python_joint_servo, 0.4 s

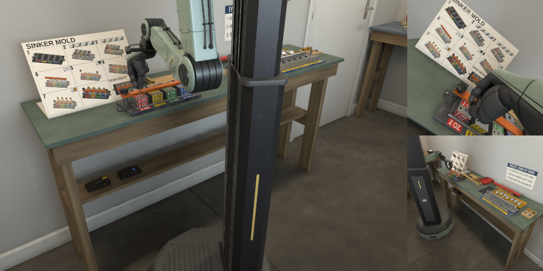R joints 68 -18 123 5 -67 -9, 251 -333 973, 1 -3 -100, 49 -87 3, 5, tips 20 44 148, 30 68 150, 8 68 149, -13 51 68. Torso joints 832. Base. Camera 126 900 1420, -9 -87 -49, -99 11 -1
arm.servo_j([1.195, -0.319, 2.150, 0.093, -1.163, -0.150])
arm.gripper.move(0.005)
arm.move_thumb(0.020, 0.044, 0.148)
arm.move_index(0.030, 0.068, 0.150)
arm.move_middle(0.008, 0.068, 0.149)
arm.move_ring(-0.013, 0.051, 0.068)
torso.move(0.832)
base.move(0.000, 0.000, 0.000)

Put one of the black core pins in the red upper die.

arm.servo_j([1.192, -0.321, 2.135, 0.093, -1.146, -0.149])
arm.gripper.move(0.000)
arm.move_thumb(0.020, 0.051, 0.145)
arm.move_index(0.030, 0.064, 0.148)
arm.move_middle(0.007, 0.065, 0.148)
